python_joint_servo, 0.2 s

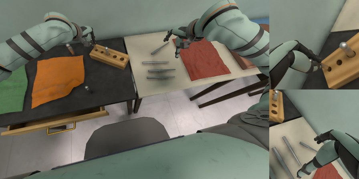R joints 36 74 -16 134 88 -97 78, 451 -260 945, 0 0 -100, 99 17 0, 81, tips 13 -10 103, 18 89 104, 3 90 105. L joints 70 47 -58 93 66 -64 55, 617 89 874, 11 -6 -99, -88 45 -13, 2, tips 13 -31 104, 20 -42 106, 5 -49 106. Torso joints 200. Base. Camera 150 -16 1295, 36 -11 -93, -21 -98 4
right.servo_j([0.628, 1.284, -0.272, 2.339, 1.537, -1.700, 1.357])
right.gripper.move(0.081)
right.move_thumb(0.013, -0.010, 0.103)
right.move_index(0.018, 0.089, 0.104)
right.move_middle(0.003, 0.090, 0.105)
left.servo_j([1.223, 0.813, -1.007, 1.627, 1.149, -1.117, 0.962])
left.gripper.move(0.002)
left.move_thumb(0.013, -0.031, 0.104)
left.move_index(0.020, -0.042, 0.106)
left.move_middle(0.005, -0.049, 0.106)
torso.move(0.200)
base.move(0.000, 0.000, 0.000)

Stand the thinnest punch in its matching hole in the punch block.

left.servo_j([1.226, 0.814, -1.005, 1.615, 1.175, -1.112, 0.948])
left.gripper.move(0.000)
left.move_thumb(0.014, -0.045, 0.100)
left.move_index(0.018, -0.036, 0.103)
left.move_middle(0.005, -0.041, 0.102)
